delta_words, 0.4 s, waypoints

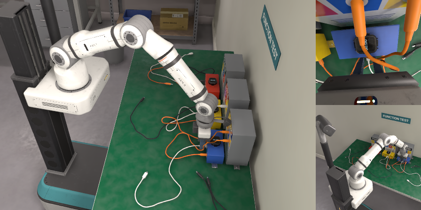R 183 1051 896, 1 100 0, -10 0 -100, 25. Base. Camera 1090, 0 68 73, 100 0 0

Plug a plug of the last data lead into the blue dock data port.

R left 3 up 84 away 1 ccw 1 B500500500
